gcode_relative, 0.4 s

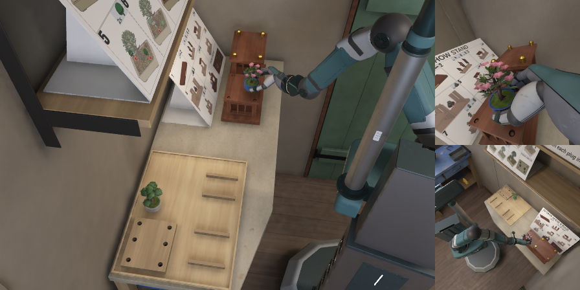R 280 587 1020, -26 81 -53, 95 30 0, 48, tips 15 15 124, 21 77 125, 4 78 125. Base. Camera -783 278 2010, 58 25 -77, 39 -92 0

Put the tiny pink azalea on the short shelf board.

G91 G1 X12.3 Y28.7 Z-10.6 A0.0 B0.0 C0.0 S33.1
M100 (base) -0.1 0.0 0.0
